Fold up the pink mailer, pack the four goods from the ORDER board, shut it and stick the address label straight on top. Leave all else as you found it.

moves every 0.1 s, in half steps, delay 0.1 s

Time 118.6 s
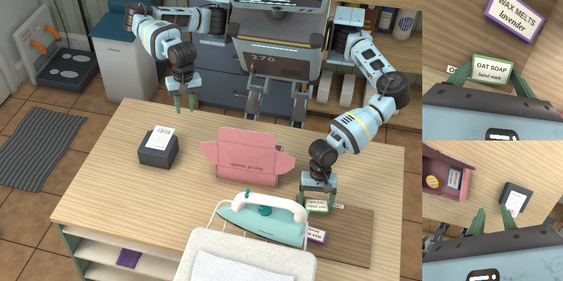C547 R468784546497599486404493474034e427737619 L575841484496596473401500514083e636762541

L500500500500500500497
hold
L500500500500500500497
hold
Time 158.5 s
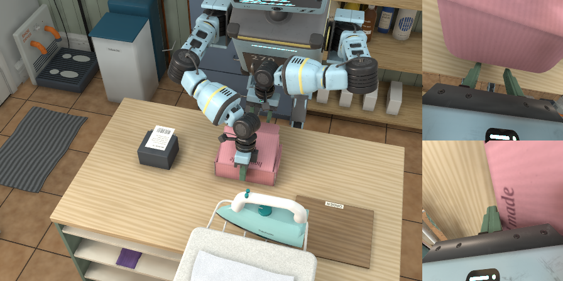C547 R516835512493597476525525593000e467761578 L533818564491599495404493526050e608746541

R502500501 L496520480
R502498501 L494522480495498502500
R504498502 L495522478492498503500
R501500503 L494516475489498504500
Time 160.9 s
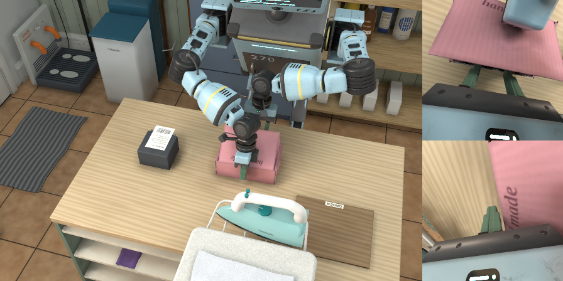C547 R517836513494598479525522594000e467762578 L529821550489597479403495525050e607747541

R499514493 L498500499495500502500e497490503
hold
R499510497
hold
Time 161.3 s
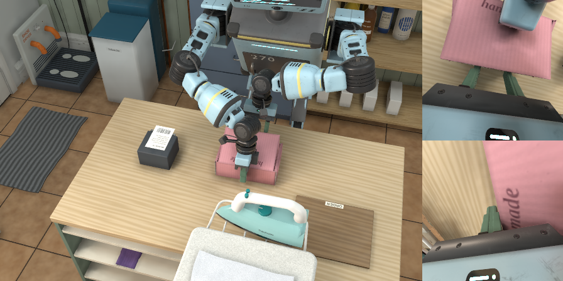C547 R517838512494597476525524594000e468763578 L529821550488597477404495526050e606746541

hold
R499514497 L503500503496498500500
R500518496497498501500 L506498511490498502500
R500520496 L507498519486498502500
R499518497 L506492520480498500500
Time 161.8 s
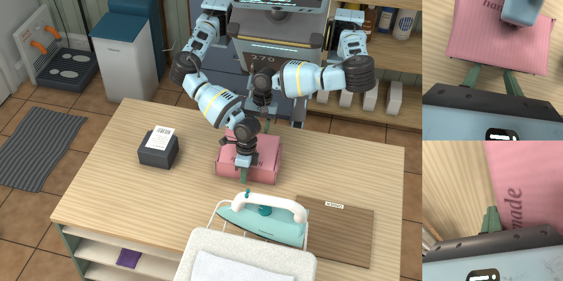C547 R517840511494597476524524594000e468764578 L530820552488595471403495525050e605744542

R497512497 L501472512476498500500
R497510497 L494456493474500499500
L488466464481500498500
L483492446491500500500
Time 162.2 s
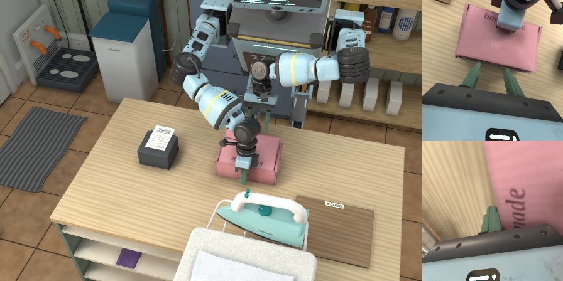C547 R517840511494597476524525594000e468764578 L529814552488589457403500525050e601739544

L485518451
L490532469e493516497
L497532488
R498502499 L498528499
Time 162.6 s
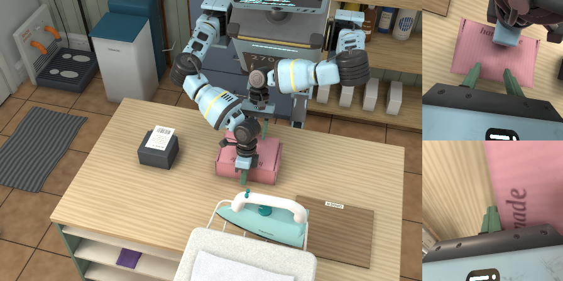C547 R517841511494597476524525594000e468765578 L527818544488588455403500525050e601740544

R498476499 L501528503
R498444499 L501528503
R496428500497496501500 L501522503
R490432502499492502500 L501518503
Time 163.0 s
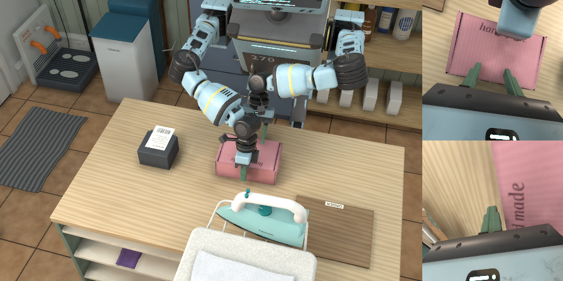C547 R517833511494597475524526594000e467761578 L527823544488588454403500525050e599743543

R482440501502480505500e484462510 L499518502
R476450500503468508500e487468509 L499516502
R471454500502466510500 L500510500
R469456501502464510500
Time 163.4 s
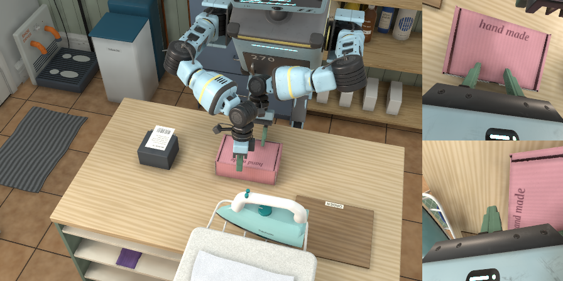C547 R512819511493596475503526597000e463752581 L527826544488588454403500525051e599745543

R468460503505464509500
R466464506505464509500
R466470513506464507500
R466478517508464506500
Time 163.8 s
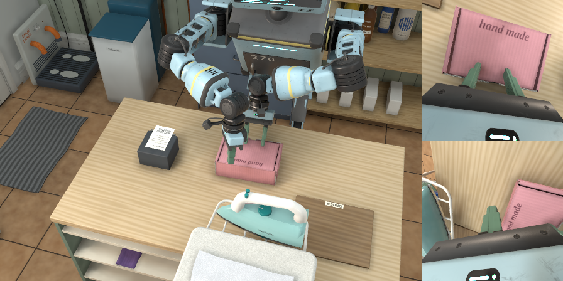C547 R504811513494597476475522594000e457749585 L527826544488588454403500525051e599745543

R461482522508464506500
R460486524508464506500
R462486524511464505500
R465488524511468505500
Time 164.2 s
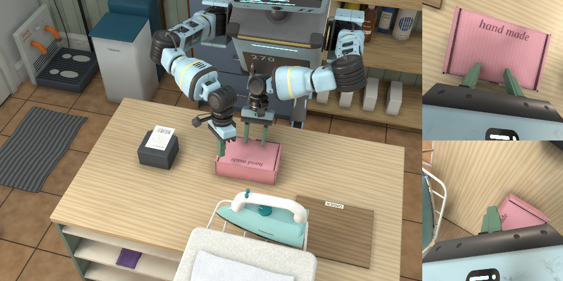C547 R496808518496598481449514585000e450748589 L527826544488588454403500525051e599745543

R478492514505480503500
hold
hold
hold
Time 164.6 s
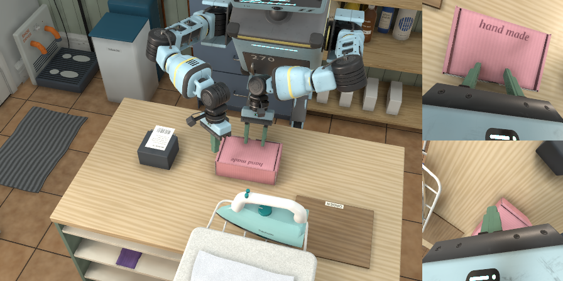C547 R493807520496598483441512580000e448748591 L527826544488588454403500525051e599745543

R497502501503486503540 L495482502502500501479
R497502503505472504500 L490458502
R499500506503468503500 L483444503502500505500
R499500506503468503500 L479450508505498513500
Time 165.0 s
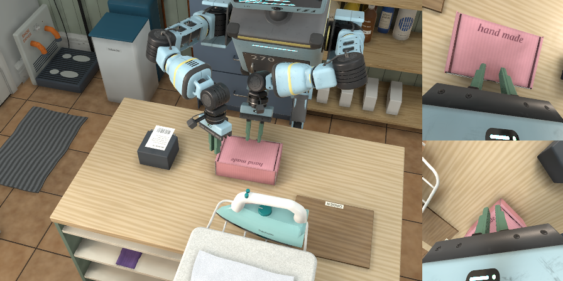C547 R493807520496599484431509572020e448748591 L526820544488588455403499525030e599743543

R497502505505468503500e499498502 L476460509507498523500
R497502505505468503500 L474470508508500530500
R497500505503468503500 L473472510509500533500
R497500505503468503500 L471470511508498535500
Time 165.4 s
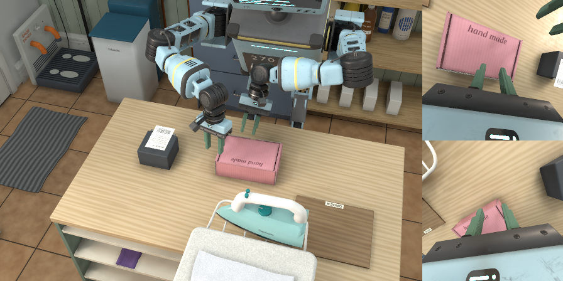C547 R492807521498599487414505551040e447748591 L519811547469586460406477524030e606742543

R499502506505468504500 L470472513508498535500e528510493
R499500506505468504500 L473474510508500530500
R499500506505468503500 L484484506504500520500
R497502505505468503500
